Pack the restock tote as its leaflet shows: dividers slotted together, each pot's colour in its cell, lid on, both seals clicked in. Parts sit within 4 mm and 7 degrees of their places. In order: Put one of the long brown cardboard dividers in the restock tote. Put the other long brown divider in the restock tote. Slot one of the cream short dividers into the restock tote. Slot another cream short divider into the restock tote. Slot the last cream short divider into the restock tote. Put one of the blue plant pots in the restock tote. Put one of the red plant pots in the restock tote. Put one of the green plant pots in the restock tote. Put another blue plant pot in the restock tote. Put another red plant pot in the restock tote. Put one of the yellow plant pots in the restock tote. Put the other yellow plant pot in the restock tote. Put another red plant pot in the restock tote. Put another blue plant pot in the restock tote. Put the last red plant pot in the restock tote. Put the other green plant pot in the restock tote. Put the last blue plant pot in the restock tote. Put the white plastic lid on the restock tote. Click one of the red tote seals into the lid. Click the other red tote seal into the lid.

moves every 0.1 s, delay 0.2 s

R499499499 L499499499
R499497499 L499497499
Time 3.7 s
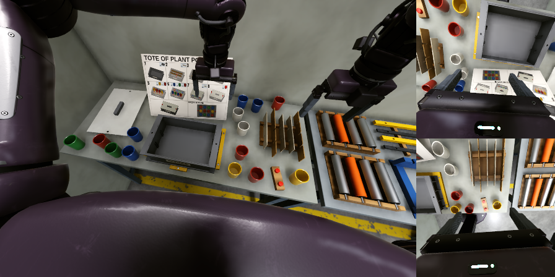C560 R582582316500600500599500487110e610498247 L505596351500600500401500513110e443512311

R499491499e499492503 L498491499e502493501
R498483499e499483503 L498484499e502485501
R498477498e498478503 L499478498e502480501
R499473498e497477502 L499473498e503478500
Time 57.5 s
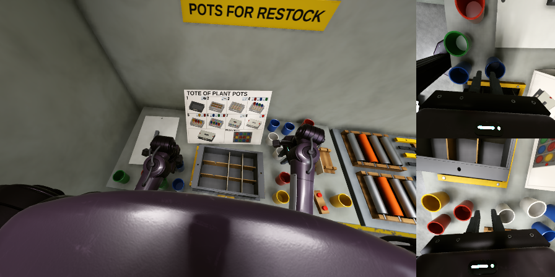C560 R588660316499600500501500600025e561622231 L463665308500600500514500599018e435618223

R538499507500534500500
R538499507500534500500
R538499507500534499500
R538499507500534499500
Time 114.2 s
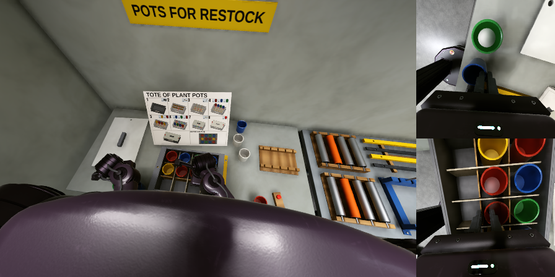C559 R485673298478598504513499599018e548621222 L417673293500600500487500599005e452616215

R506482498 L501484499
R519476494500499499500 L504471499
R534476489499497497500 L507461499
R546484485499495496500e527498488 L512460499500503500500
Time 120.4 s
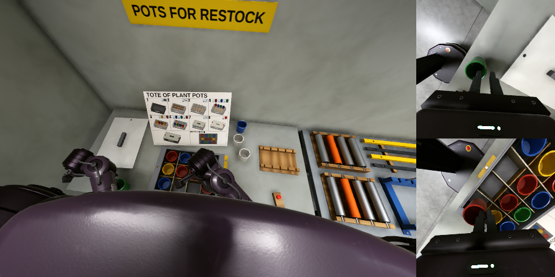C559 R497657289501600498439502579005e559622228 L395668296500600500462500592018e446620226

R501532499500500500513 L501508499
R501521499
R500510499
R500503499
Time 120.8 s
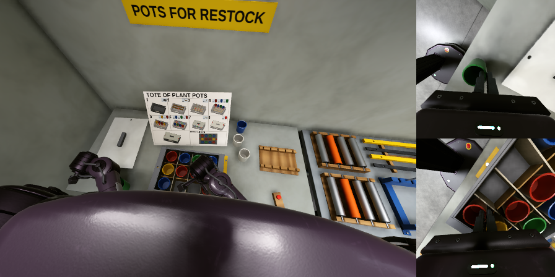C560 R497672288502600497439504579005e560622227 L395674296500600500462500592005e450621229

L500501499
hold
hold
hold
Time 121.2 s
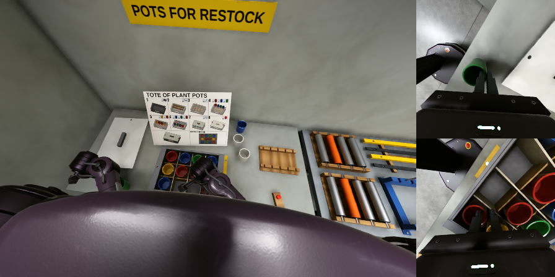C559 R496673289502600497439504579018e560622227 L395674296501600499462501592004e449621229

hold
R500494499500500501500 L500495499
R500488499 L500488499
R500480499501500501500 L501476499e482498489
R501474499502500501500 L501466498e474496486
R501477499502500501500 L501462499e473495488
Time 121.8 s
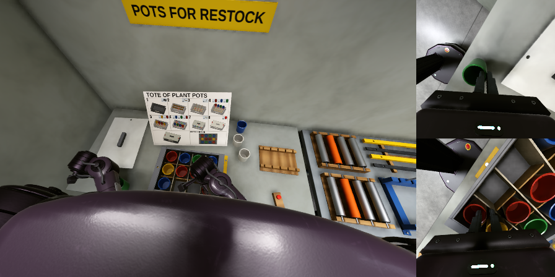C560 R497671288501600497439503579018e560622226 L395672296500600500462500592004e448620228

R501485499 L501464499e476495492
R501493499 L501473499
L500483499
L500492500
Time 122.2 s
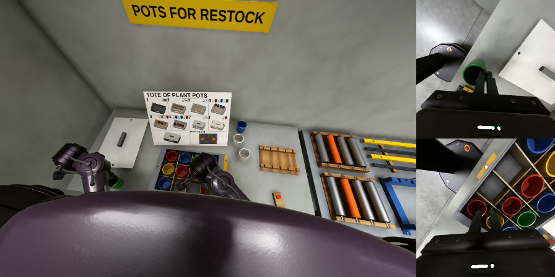C559 R497662289500600499439500579018e560622227 L395657296500600500462500592004e438619223

L501497499
hold
hold
hold
hold
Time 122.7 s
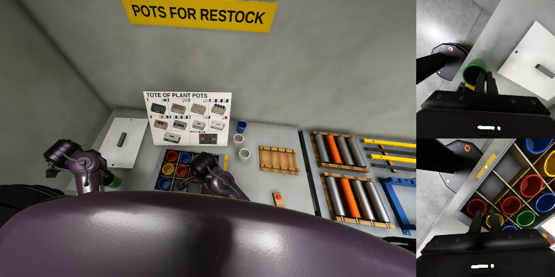C559 R497661289500600499439501579018e560622226 L395652296500600500462500592004e435618222

B500504500
B502513500
B503523500
B503525500
B502518500
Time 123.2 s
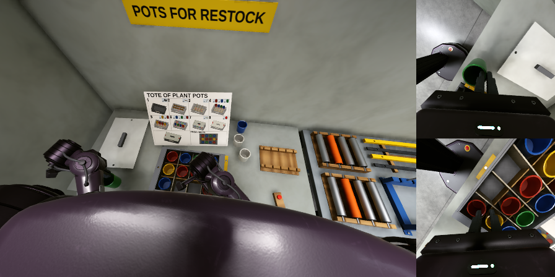C559 R496661289499600499439500579018e558622227 L394652296500600500462500592004e433618223

hold
hold
hold
hold
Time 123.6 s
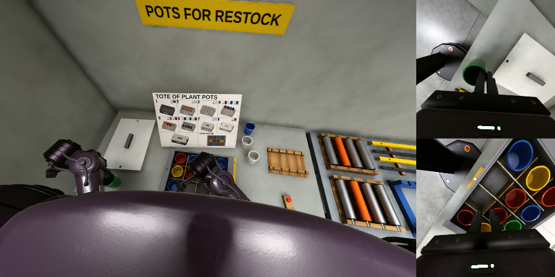C560 R498661288501600499439501579018e563622226 L396653295501600500462501592004e438618221

hold
hold
hold
hold
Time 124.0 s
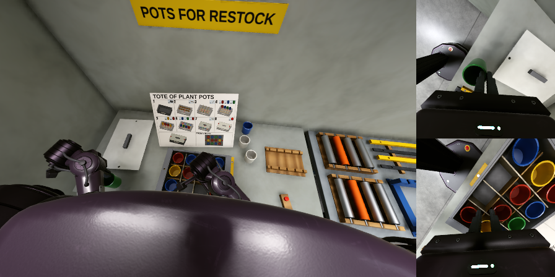C559 R496661289499600499439500579018e559622227 L395652296500600500462500592004e434618223

hold
hold
R505500505500504501500 L508499498500503500500
R510500513500509501500 L517499498500508500500
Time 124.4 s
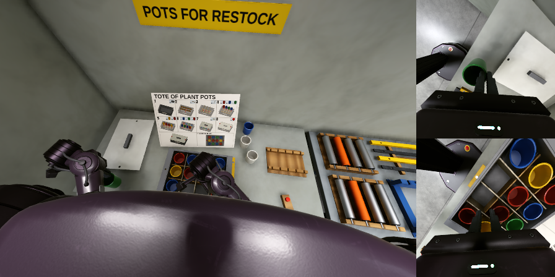C560 R497661289500600499439501579018e561622226 L395652295500600500462500592004e435618222

R519500522500517502500 L531499497500514500500
R528501531500524503500 L544499496500519500500
R533502536500527503500 L552498496500521500500e502490476
R533501538500528503500 L553498495500522500500e495488477
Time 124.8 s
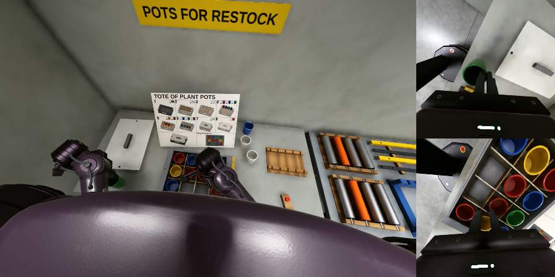C560 R501661294498600499451500587018e560622226 L403653295500600500473500596004e438617218

R532501539500529503500 L552499495500522500500e490488481
R532501540500529502500 L552499496500522499500e485490486
R533501540501528502500 L552499497500523499500e479492493
R533501539501528503500 L552499497501523499500e475494500
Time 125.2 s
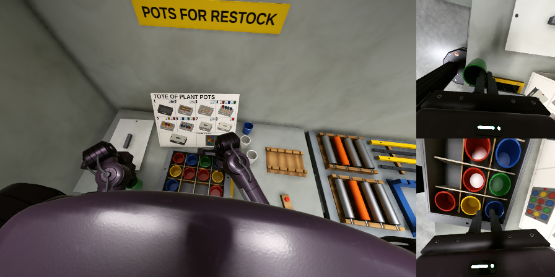C559 R517663314492600500498500600018e553622232 L428652293499600500510501600004e433611207

R533501538501529503500 L553499496501523500500e473497509
R533501539501529502500 L553499495500523500500e475502518
R534501540502528502500 L553499496500522499500
R534501540503528502500 L552499496500522499500
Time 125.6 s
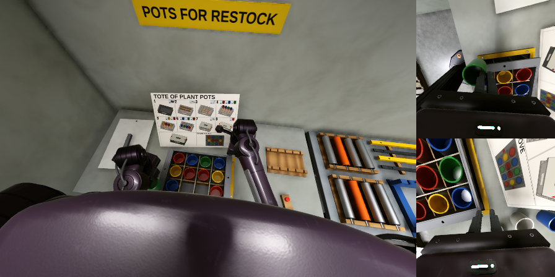C559 R529663329489599504535500594018e551622239 L448652292499600500540500592004e423608208

R534501539503528501500 L551499496500522500500
R534500539503528501500 L547499497500521500500
R534500539503528502500 L536499498500516500500
R534501539503528502500 L523500498500510500500
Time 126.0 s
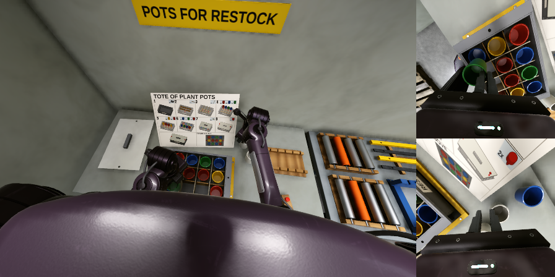C560 R544664347490599512572499570018e550619251 L471652290500600500568500573004e417612220

R533501538503528501500 L510500499
R530500535502526501500 L503499499
R522499526502519501500 L500499499500500500500
R514499516502512500500
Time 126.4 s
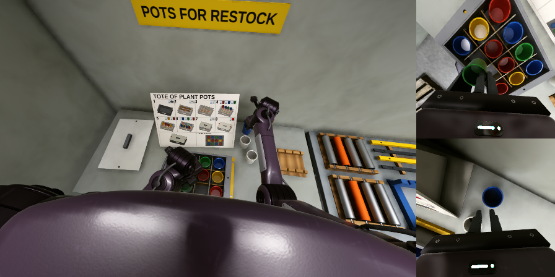C560 R559665364494598519594500533018e550613266 L482652289500600500579500561004e419615227

R507499506501506500500
hold
hold
hold
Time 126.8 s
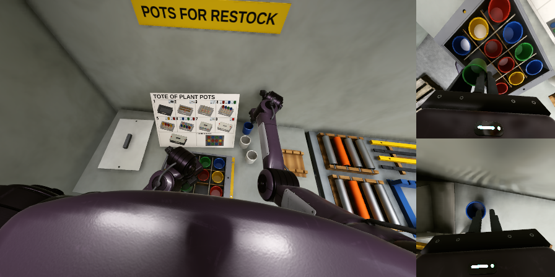C560 R566665373497598522599501513018e551608274 L482652289500600500580500561004e419615226

hold
hold
R499504499 L497506499499500502500
R498509499500500499500 L495514499498500503500
R498515499 L496524499498500502500
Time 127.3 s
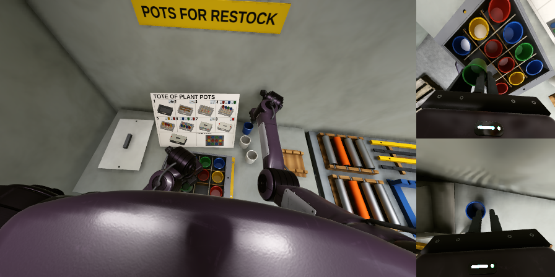C560 R566665373497598522599501513018e551608274 L482652289500600500580500561004e419615227

R498518499500500500482 L499532499
R499514499 L500536499
R501507499 L500533499500500500513
R501503499 L500522499
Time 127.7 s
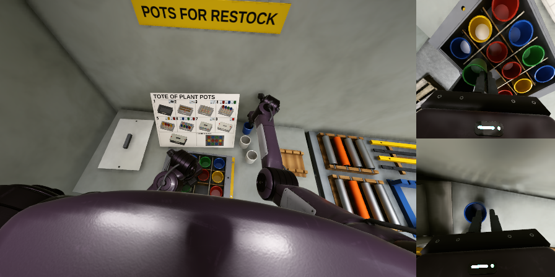C560 R565671373497598521599500513018e550608274 L480662289497600497579504561004e420615225

L500510498
hold
hold
hold
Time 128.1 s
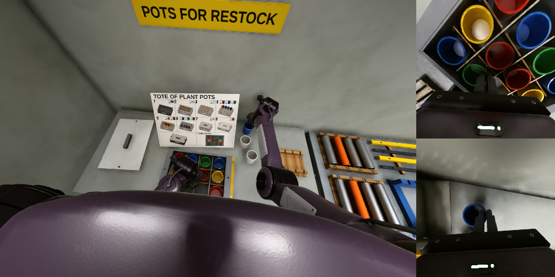C560 R565673373497598522599500513005e550607275 L480673289497600497579504561007e422615223

hold
hold
R500492498 L500492500
R500482497 L497483502
R498467495 L489474507e499499501
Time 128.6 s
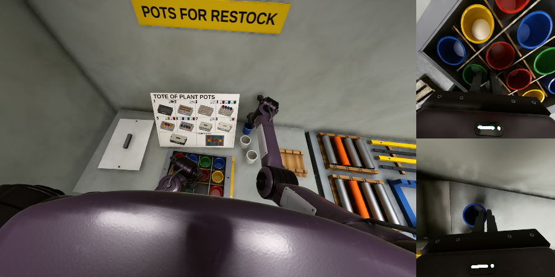C560 R565673373497598521599500513005e550607275 L480673289497600497579504561017e422615223

R496457490500499500500 L480469511501499500500e501500499
R492462485500493500500 L474473515501491500500e505501497
R490474483500485500500 L472482517500482500500e509503499
R489483482500476500500 L472489518501474500500e509503502
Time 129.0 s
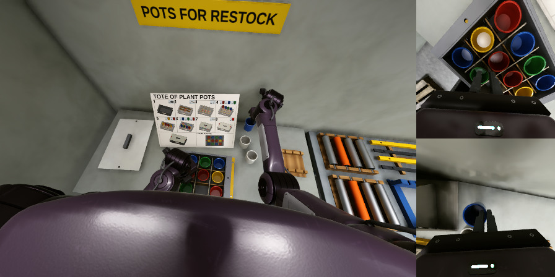C560 R564659370497598522599500515005e551609272 L474661293497600498578503562017e421615223

R488490481500469500500 L473493519501469500500e507504504
R487494477500466500500 L469495520501468500500e507505507
R483497473500466500500 L465496522501468500500e509505510
R479499469500466500500 L462497524501468500500e509506514
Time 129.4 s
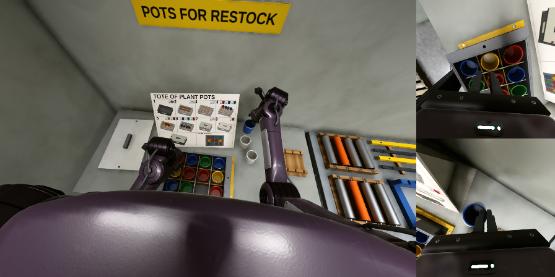C560 R559652362489598519586499552005e552613265 L461657302499600498547502588017e425616222

R476499466500466500500e493507482 L459498527501468500500
R473499464499466500500e496507482 L457499528502468500500
R470499463499467500500e496506480 L458499528501468501527
R468500461500470501500e494506476 L458499528501469501500
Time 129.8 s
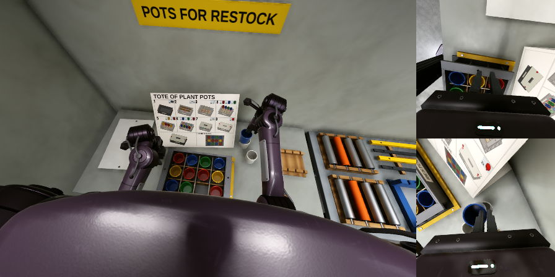C560 R549652349481598511548499588005e549617257 L444656314500600499499501600017e429619228

R465500459500473501500 L457499528501469501500
R463499458499476500500 L457499527500469500500
R463499459499479500500 L457499527500469500500
R463500461500481500500 L458499527501469501500
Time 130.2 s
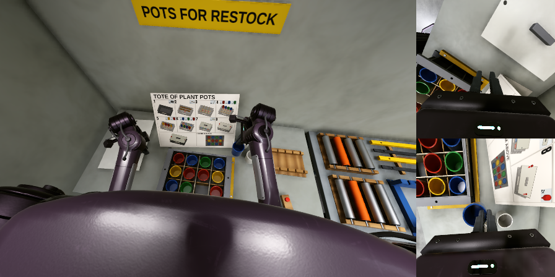C560 R534652332478598502505499600005e547620245 L425656326500600500452500588021e431621239

R462500462500482500500 L458499527501469501500
R462499461500483501500 L458498527500469501500
R462499462499483501500 L459498527500469501500
R462500462499483500500 L460498527500469501500
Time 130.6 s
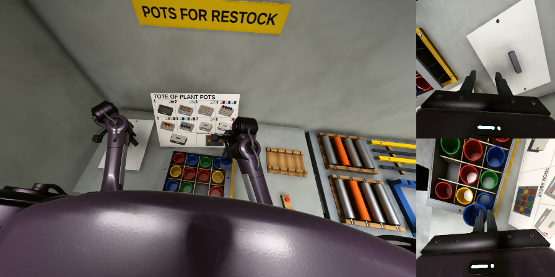C560 R517652315479598496476499597005e546622233 L406656339501600500417500556044e428620255

R462500463500484500500 L463499525501472501500
R463499463500484501500 L472499518501479500500
R465499465500485501500 L483498510500487500500
R474499473500489500500 L493498504500494501500
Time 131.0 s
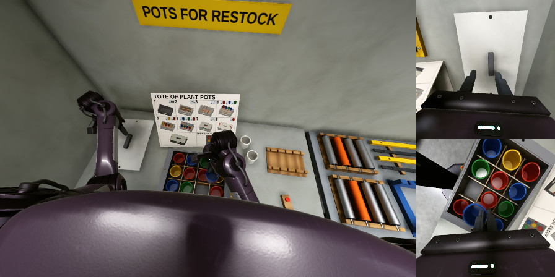C560 R500652298481598490452500588005e547621224 L389656350500600500401500514044e425614271

R484499483500493500500
R494500492
R499500497499499501500
Re500501504
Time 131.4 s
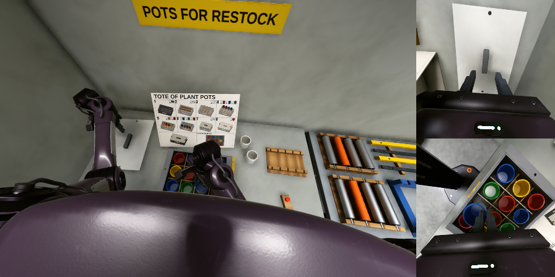C560 R490652289483598488440499580005e547621222 L386656353500600500400500506044e424612276

hold
hold
hold
hold
